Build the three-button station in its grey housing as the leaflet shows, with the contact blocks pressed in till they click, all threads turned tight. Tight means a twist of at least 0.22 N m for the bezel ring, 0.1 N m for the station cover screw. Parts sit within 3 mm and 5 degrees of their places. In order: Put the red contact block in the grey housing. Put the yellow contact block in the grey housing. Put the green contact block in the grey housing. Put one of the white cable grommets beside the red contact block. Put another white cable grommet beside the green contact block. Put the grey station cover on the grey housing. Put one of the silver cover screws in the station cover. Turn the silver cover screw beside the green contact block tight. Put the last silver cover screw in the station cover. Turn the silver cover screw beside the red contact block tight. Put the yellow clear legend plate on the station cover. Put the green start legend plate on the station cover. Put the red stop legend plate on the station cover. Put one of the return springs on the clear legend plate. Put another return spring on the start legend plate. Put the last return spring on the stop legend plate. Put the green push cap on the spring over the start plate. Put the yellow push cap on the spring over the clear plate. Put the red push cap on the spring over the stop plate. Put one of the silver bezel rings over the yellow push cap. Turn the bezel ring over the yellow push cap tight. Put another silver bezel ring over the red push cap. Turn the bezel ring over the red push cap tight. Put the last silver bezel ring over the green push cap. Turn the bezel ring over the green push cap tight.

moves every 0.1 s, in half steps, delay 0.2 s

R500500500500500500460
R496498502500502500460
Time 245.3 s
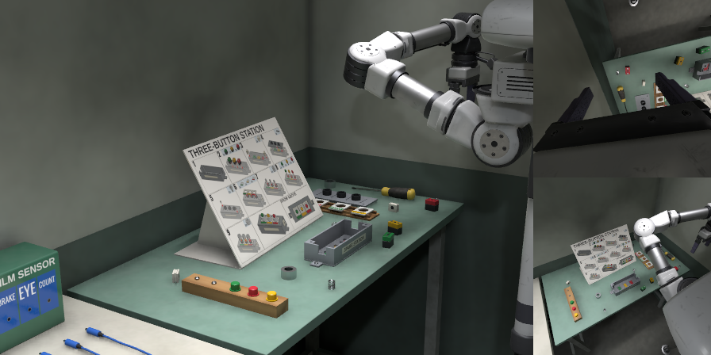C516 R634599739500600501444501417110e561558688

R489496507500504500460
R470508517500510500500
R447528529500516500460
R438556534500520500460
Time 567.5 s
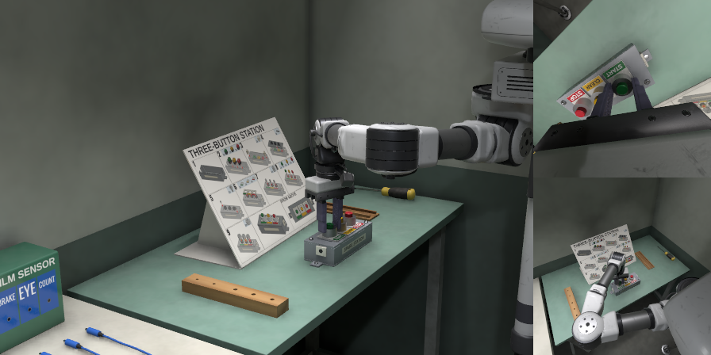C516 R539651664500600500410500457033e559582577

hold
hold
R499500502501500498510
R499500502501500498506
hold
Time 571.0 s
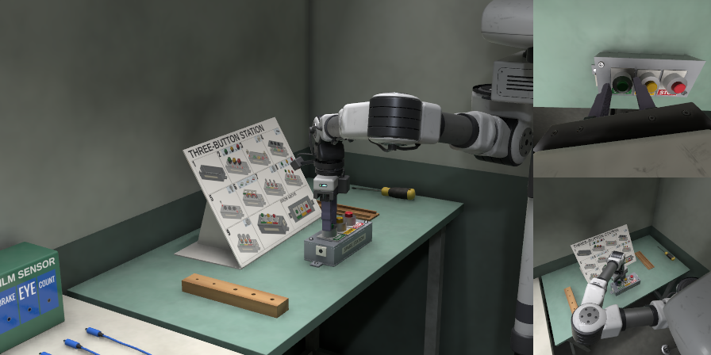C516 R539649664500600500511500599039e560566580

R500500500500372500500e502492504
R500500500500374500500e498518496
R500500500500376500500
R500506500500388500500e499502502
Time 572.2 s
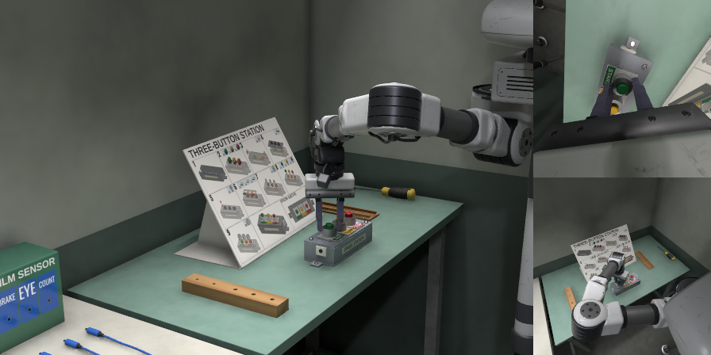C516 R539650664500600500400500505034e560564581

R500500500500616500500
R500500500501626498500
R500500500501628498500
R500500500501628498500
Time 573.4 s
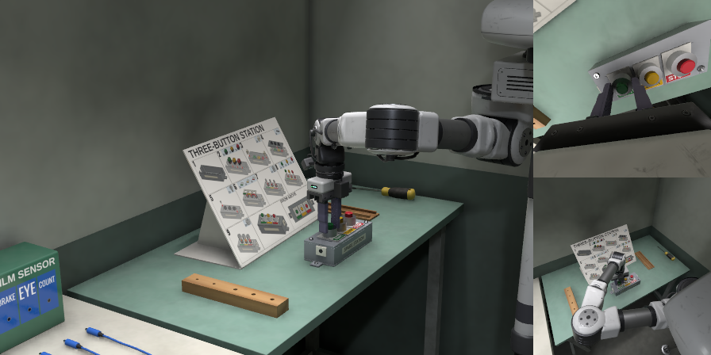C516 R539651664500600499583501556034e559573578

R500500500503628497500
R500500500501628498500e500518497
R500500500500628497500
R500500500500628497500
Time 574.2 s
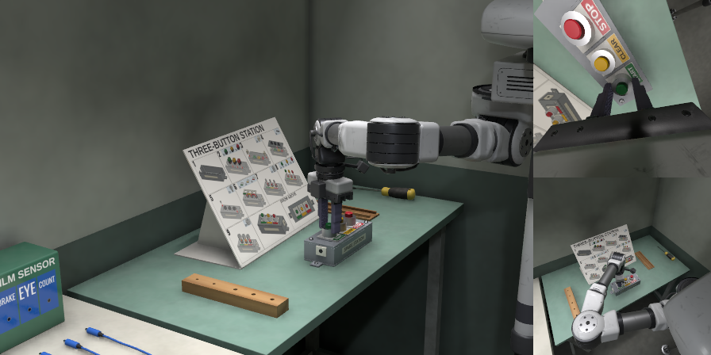C516 R539651664500600500526500403034e559578577

R500500500500628500500
R500500500500628500500
R500500500500624500500e500512497
R500500500500610500500
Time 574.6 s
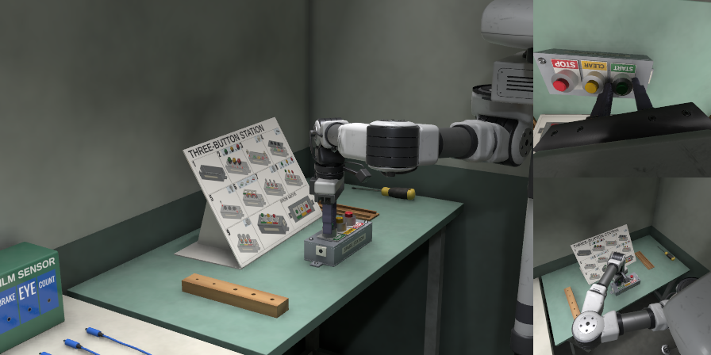C516 R539651664500600500450500413034e559580577

R500500500501590498500
R500500500501554498500
R500500500500522500500
hold
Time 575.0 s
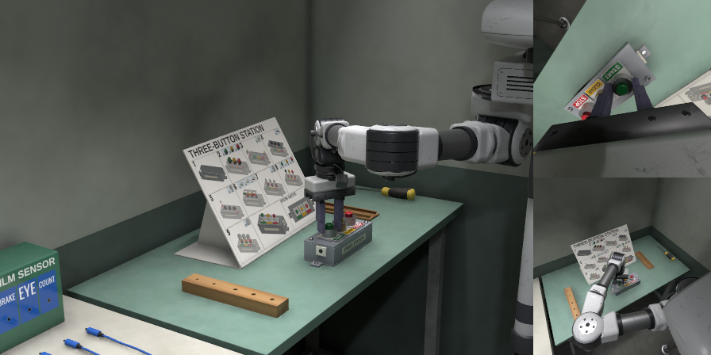C516 R539651664500600500406500467034e559581577

hold
R500500500500500500510
R500500500501500498505
hold
hold
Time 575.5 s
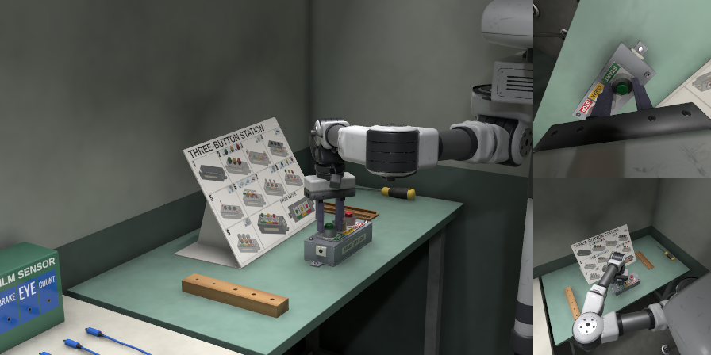C516 R539651664500600500404500471034e559581576

hold
hold
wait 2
R500492500
R500484500500496500500
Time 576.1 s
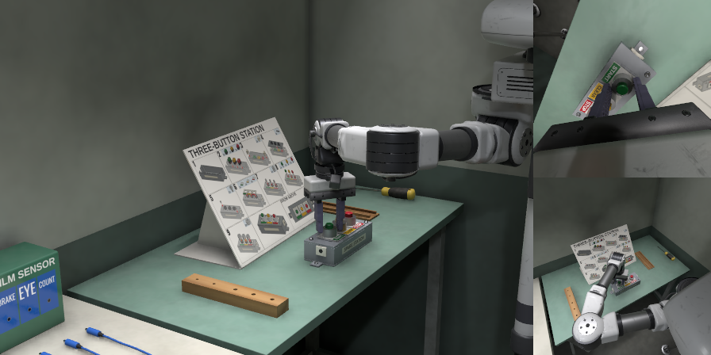C516 R539651664500600501404500471039e559581576

R500486500499472502500
R499494502499442502500
R499500502500410500500
R500500500500390500500
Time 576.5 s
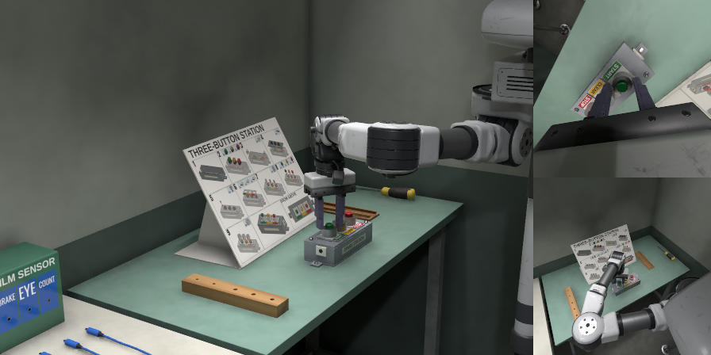C516 R539649664499600500412500453039e559579577

R500500500500380500500
R500500500500376500500
R500500500500376500500e499496504
R500502500498380499500
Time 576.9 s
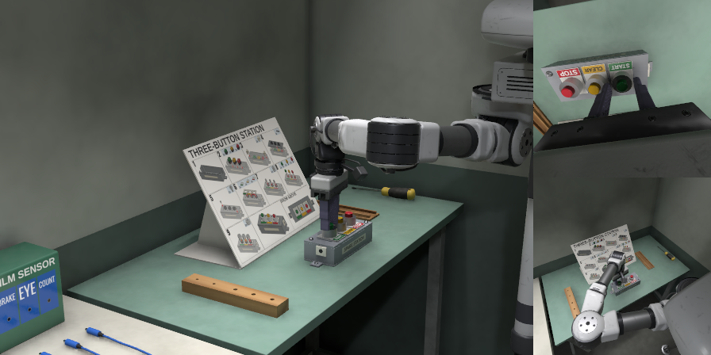C516 R539649664500600500473500404039e559577577

R500512500500396500500
R500522500500418500485
R501516498500454500500
R500506500500482500500
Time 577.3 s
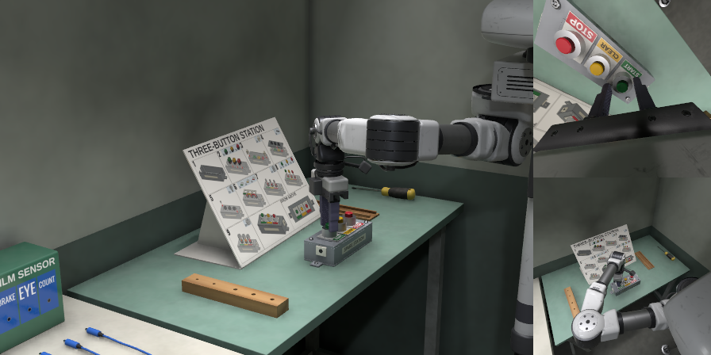C516 R539651664500600500548500412039e559577577

hold
R500500500500504500500
R500500500500530500500
R500500500500560500500
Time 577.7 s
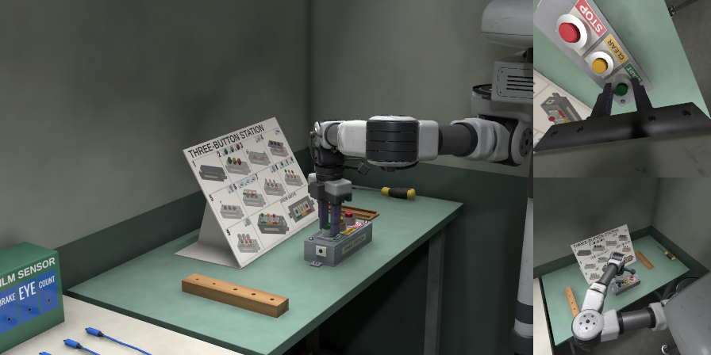C516 R539652664500600500550500414033e559577577

R500500500500590500500
R500500500500610500500
R500500500501620498500
R500500500501624498500
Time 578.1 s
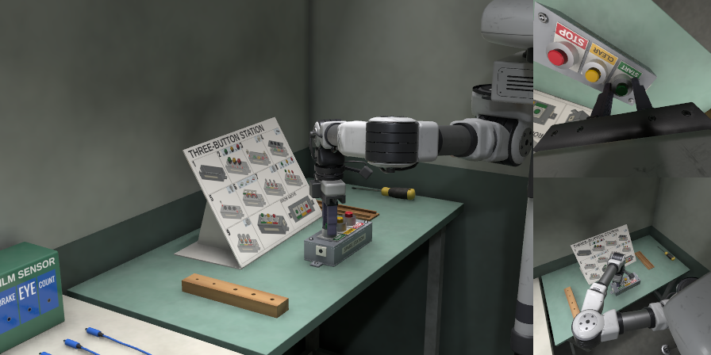C516 R539652664500600500496500400033e559578577

R500500500501624498500
R500500500501620498500
R500500500500606500500
R500500500502586501500
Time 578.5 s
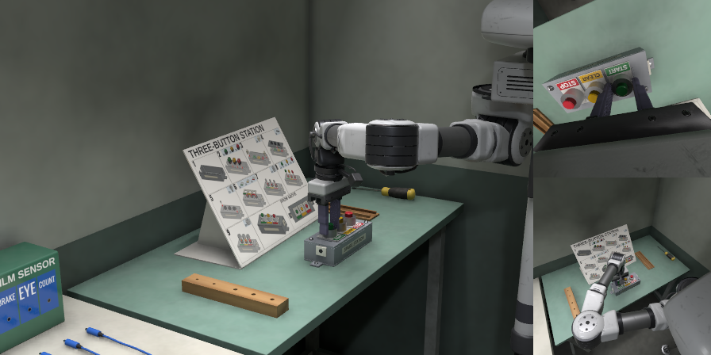C516 R539652664500600500423500436035e559579577

R500500500503552500500
hold
hold
hold
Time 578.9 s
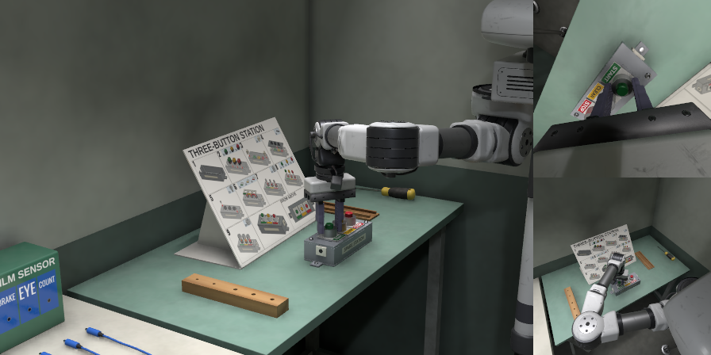C516 R539652664500600501405500470034e559580577

R500500500500504500510
R500500500500504500506
hold
hold
hold
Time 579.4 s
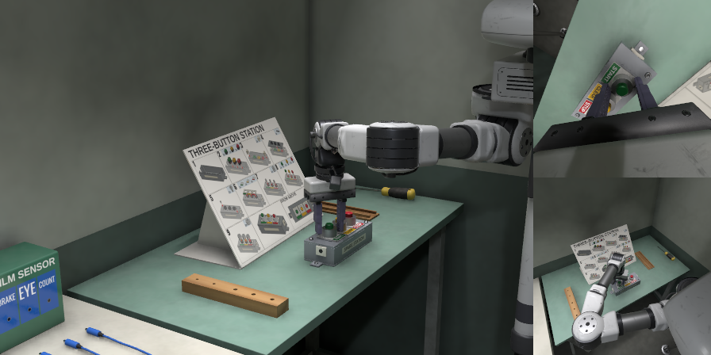C516 R539652664500600501404500471040e559580577

hold
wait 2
R500488500
R500472500e503490500
R504440498500496500500e508478496
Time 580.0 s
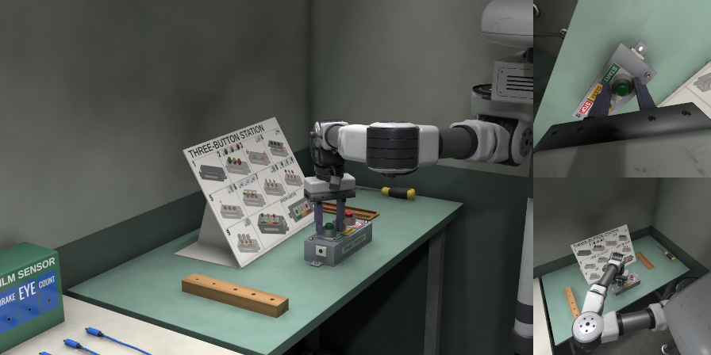C516 R539651664500600501404500472039e559580577

R512412495500492500540
R537396487497480500540
R561400481498468499540
R574430474500460500540
